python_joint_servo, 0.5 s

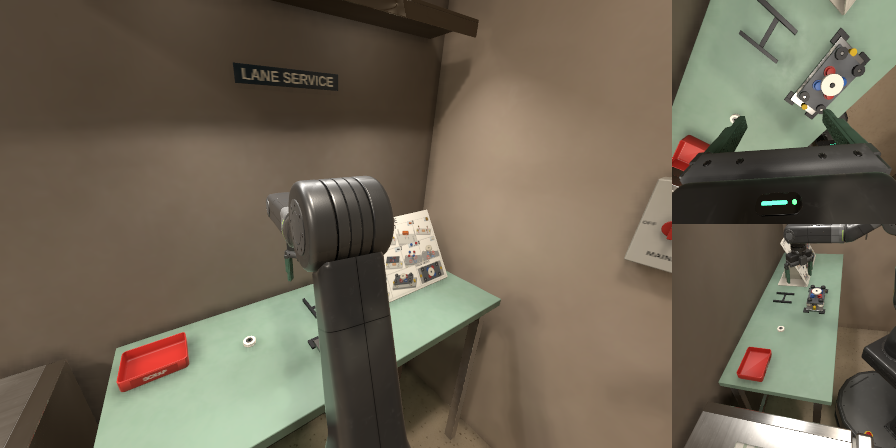R joints -39 30 65 0 85 39, 508 281 200, 0 0 -100, 0 -100 0, 110. Torso joints 344. Base. Camera -80 28 606, 90 27 -35, 29 -96 0
arm.servo_j([-0.683, 0.517, 1.134, 0.000, 1.492, 0.683])
arm.gripper.move(0.110)
torso.move(0.344)
base.move(0.000, 0.000, 0.000)

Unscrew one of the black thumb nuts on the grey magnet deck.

arm.servo_j([-0.662, 0.506, 1.161, -0.004, 1.470, 0.867])
arm.gripper.move(0.070)
